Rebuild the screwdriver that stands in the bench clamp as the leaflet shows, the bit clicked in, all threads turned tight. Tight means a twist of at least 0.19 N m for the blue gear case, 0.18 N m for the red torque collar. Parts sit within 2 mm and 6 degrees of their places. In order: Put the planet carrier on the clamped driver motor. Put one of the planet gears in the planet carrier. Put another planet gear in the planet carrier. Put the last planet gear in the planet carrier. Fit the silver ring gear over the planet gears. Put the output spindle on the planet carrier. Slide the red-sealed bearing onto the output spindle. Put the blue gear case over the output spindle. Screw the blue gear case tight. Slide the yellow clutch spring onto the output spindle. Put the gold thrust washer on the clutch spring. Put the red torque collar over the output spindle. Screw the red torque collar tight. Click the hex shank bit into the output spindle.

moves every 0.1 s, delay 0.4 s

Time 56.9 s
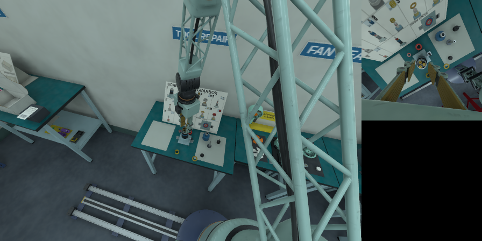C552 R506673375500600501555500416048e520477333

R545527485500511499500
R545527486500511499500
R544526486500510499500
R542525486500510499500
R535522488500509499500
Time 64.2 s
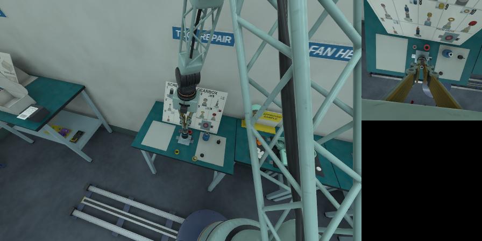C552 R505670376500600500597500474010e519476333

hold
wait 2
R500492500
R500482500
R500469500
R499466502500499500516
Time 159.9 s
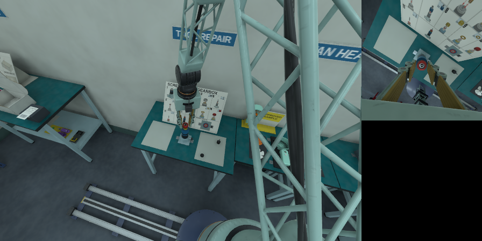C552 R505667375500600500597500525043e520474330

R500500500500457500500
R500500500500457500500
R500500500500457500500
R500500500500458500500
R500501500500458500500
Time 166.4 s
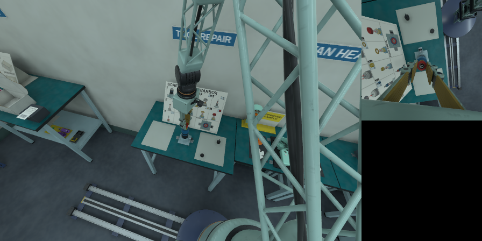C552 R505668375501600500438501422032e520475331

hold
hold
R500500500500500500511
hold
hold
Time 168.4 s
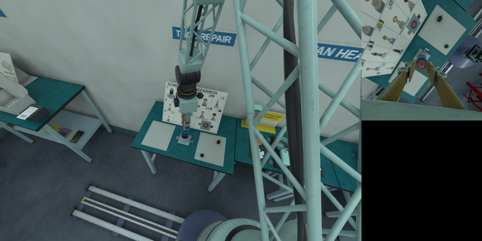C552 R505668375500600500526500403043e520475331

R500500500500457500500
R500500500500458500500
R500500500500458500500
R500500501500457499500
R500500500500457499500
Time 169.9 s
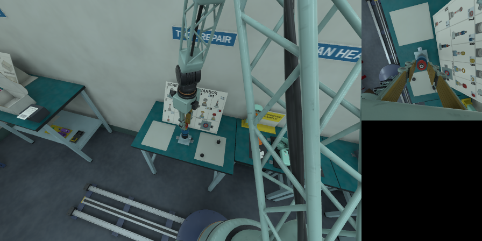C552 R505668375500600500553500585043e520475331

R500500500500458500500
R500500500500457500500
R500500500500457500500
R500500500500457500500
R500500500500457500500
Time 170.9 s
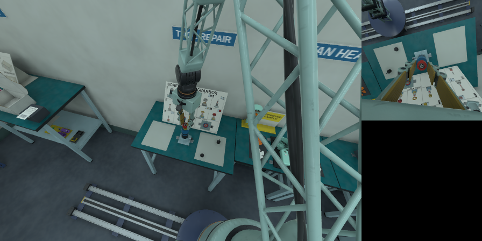C552 R505668375500600500416500555043e520475331

R500500500500483500500
hold
hold
R500500500500501500478
hold
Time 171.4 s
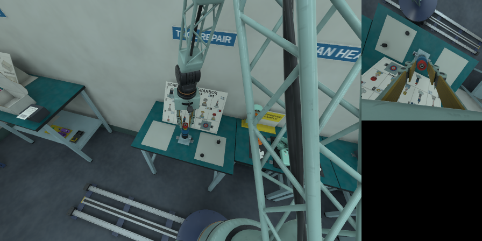C552 R505668375500600500401500490043e520475331

hold
hold
hold
hold
R500500500500509500500
R500500500500526500500
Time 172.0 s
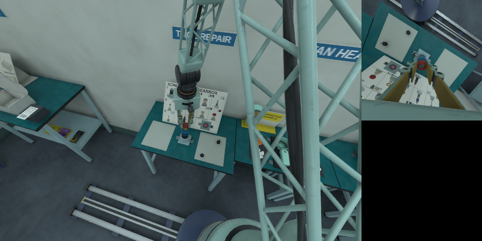C552 R505668375500600500401500489033e520475331

R500500500500538500500
R500500500500543500500
R500500500500543500500
R500500500500543500500
R500500500500542500500
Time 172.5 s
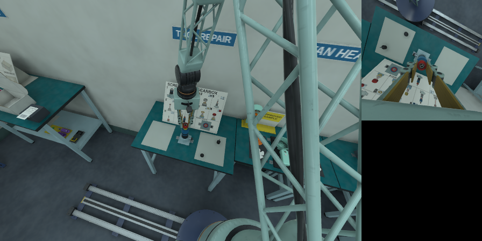C552 R505668375500600500400500505032e520475331

R500500500500543500500
R500500500500543500500
R500500500500543500500
R500500500500542500500
R500500500500542500500
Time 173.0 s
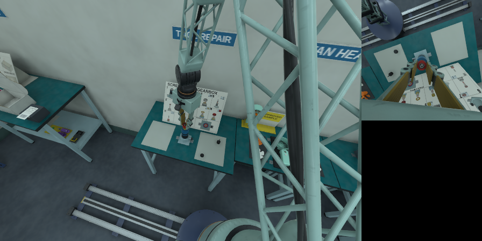C552 R505668375500600500432500573032e520475331

R500500500500543500500
R500500500500543500500
R500500500500543500500
R500500500500543499500
R500500500500543499500
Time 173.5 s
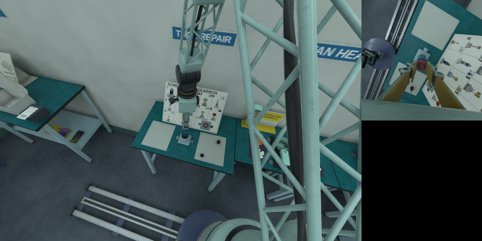C552 R505668375500600500502500600032e520475331

R500500500500542500500
R500500500501542500500
R500500500501543500500
R500500500500543500500
R500500500500543500500
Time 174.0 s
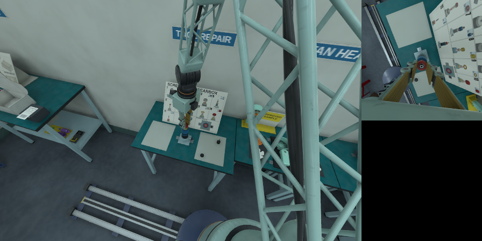C552 R505668375500600500577500564032e520475331

R500500500500542500500
R500500500500542500500
R500500500499543500500
R500500500500543500500
R500500500500543500500
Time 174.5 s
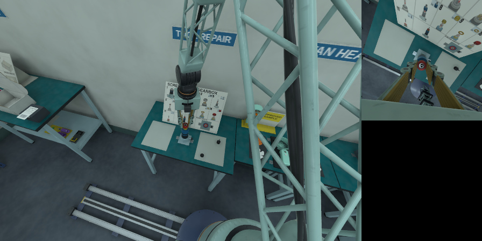C552 R505668375500600500600500499032e520475331

R500500500500543500500
R500500500500543500500
R500500500500543500500
R500500500500542500500
R500500500500542500500
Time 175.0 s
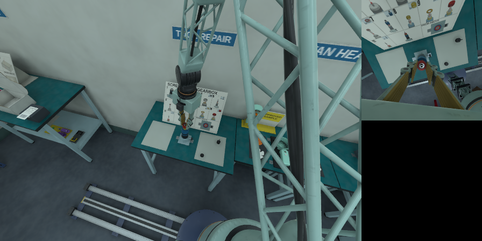C552 R505668375500600500571500430032e520475331

R500500500500543500500
R500500500500543500500
R500500500500543501500
R500500500500543500500
R500500500500543500500
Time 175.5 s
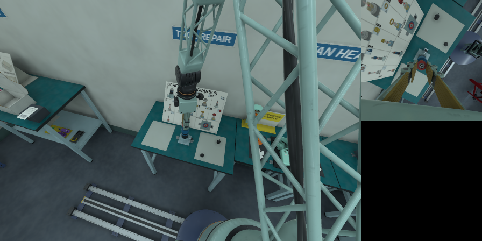C552 R505668375500600500502500400032e520475331

R500500500500543500500
R500500500500533500500
R500500500500517500500
hold
hold
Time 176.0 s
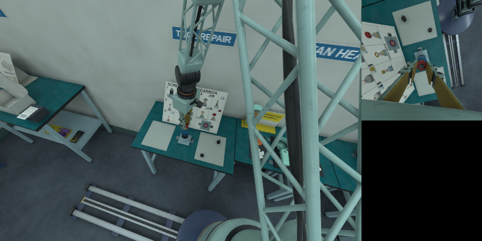C552 R505668375500600500432500427032e520475331

R500500500500500500511
hold
hold
hold
R500500500500497500500
R500500500500483500500
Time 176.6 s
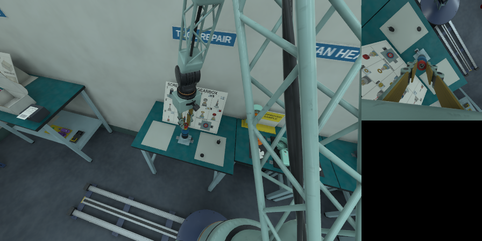C552 R505668375500600500413500451032e520475331

R500500500500467500500
R500500500500458500500
R500500500500457500500
R500500500500457500500
R500500500500457500500
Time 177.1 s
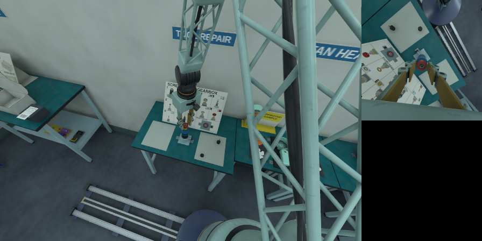C552 R505668375500600500418500443043e520475331

R500500500500457500500
R500500500500457500500
R500500500500458500500
R500500500500458500500
R500500500500457500500
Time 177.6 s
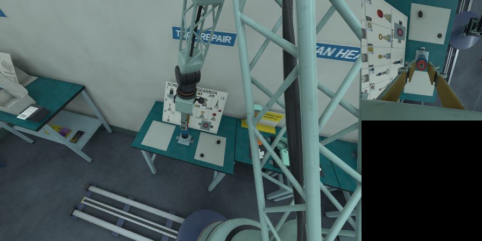C552 R505668375500600500480500402043e520475331

R500500500500457500500
R500500500500457500500
R500500500500458500500
R500500500500458500500
R500500500500457500500
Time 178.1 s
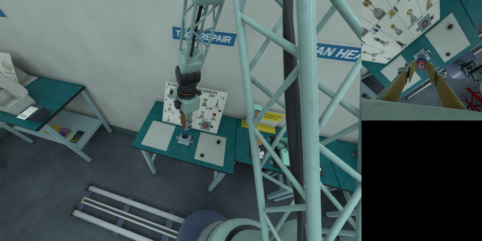C552 R505668375500600500554500416043e520475331

R500500500500457499500
R500500500500457499500
R500500500500458500500
R501500500500457500500
R500500500500457500500
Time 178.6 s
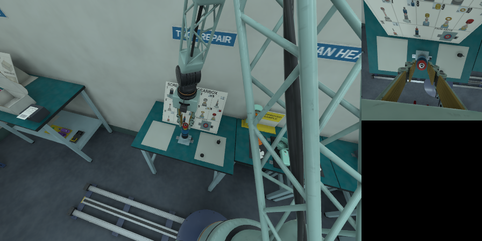C552 R505668375500600500597501478043e520475331

R499500500500457500500
R500500501500458500500
R501500500500458500500
R500500500500458500500
R500500500500457500500
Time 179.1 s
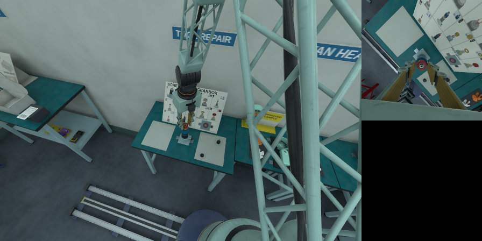C552 R505668375500600500585500553043e520475331

R500500500500457500500
R500500500500457500500
R500500500500458500500
R500500500500457500500
R500500500500457500500
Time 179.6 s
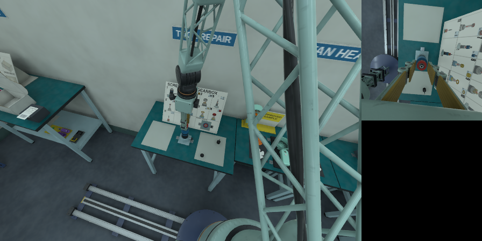C552 R505668375500600500517500599043e520475331

R500500500500457500500
R500500500500458500500
R500500500500458500500
R500500500500458500500
R500500500500457500500
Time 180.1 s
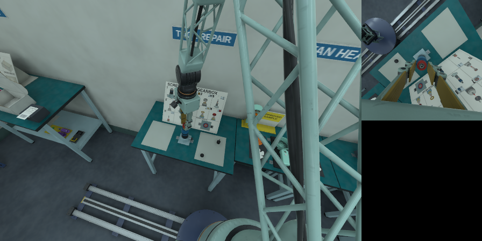C552 R505668375500600500449500586043e520475331

R500500500500457500500
R500500500500460500500
R500500500500475500500
R500500500500490500500
hold
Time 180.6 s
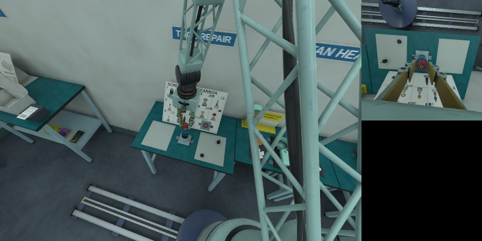C552 R505668375500600500404500527043e520475331

R500500500500501500478
hold
hold
hold
R500500500500503500500
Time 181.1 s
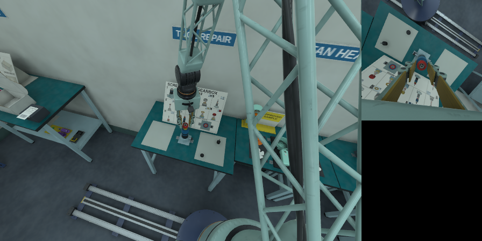C552 R505668375500600500401500488043e520475331

R500500500500517500500
R500500500501532500500
R500500500501540500500
R500500500500542500500
R500500500500542500500
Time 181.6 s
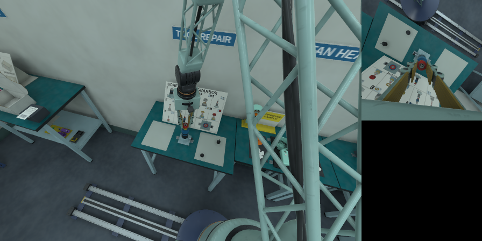C552 R505668375500600500400500490032e520475331

R500500500500542501500
R500500500500542500500
R500500500500541500500
R500500500501541500500
R500500500500542500500
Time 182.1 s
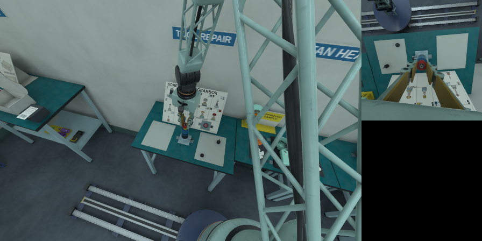C552 R505668375500600500420500561032e520475331

R500500500500542500500
R500500500500542500500
R500500500500542500500
R500500500500542500500
R500500500501542500500
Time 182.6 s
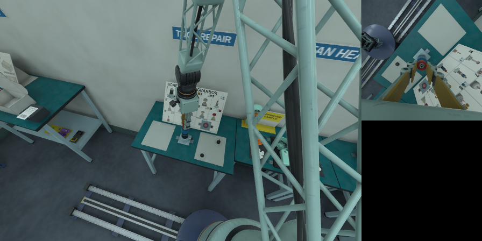C552 R505668375500600500476500597032e520475331

R500500500500542500500
R500500500500541500500
R500500500500541500500
R500500500500542499500
R500500500500542499500
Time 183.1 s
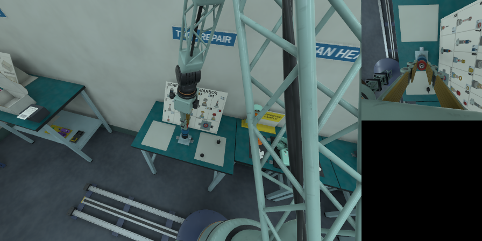C552 R505668375500600500549500587032e520475331

R500500500500542500500
R500500500500542500500
R500500500500541499500
R500500500500542499500
R500500500500542500500
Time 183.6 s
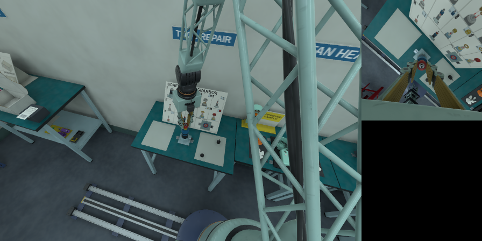C552 R505668375500600500596500530032e520475331

R500500500500542500500
R500500500500542500500
R500500500500542500500
R500500500500542500500
R500500500500542500500
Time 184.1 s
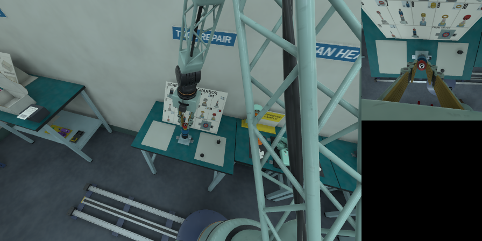C552 R505668375500600500590500456032e520475331

R500500500500542500500
R500500500500543500500
R500500500500544500500
R500500500500544501500
R500500500500544501500
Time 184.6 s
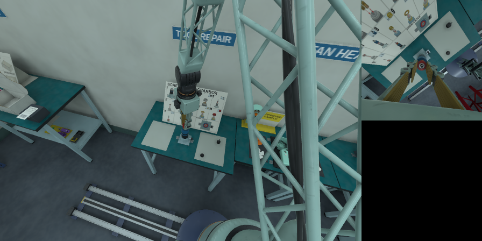C552 R505668375500600500529500404032e519475331

R501500500500541500500
R500500500500526500500
R500500500500511500500
hold
hold
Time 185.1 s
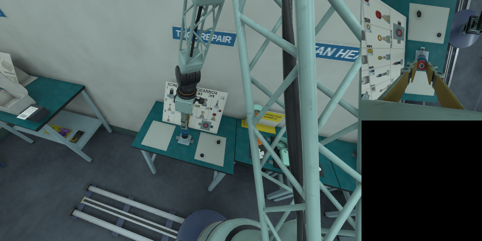C552 R505668375500600500462500408031e520475331

R500500500500502500513
hold
hold
hold
hold
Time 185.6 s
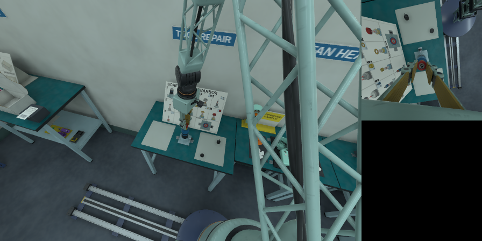C552 R505668375500600500443500418031e520475331

hold
R500492500
R500482500
R502472500500499500500
R506470500500498500478
R515480498500496500500
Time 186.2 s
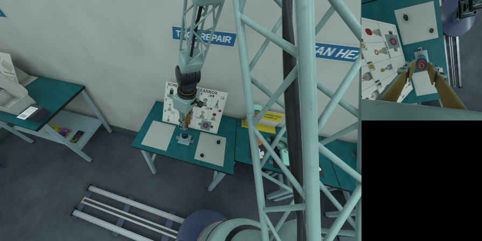C552 R505668375500600500442500419044e520475331

R524495497499493500500
R533514496499490500500
R540525496499488500500
R544530494500487499500
R545531495500487499500
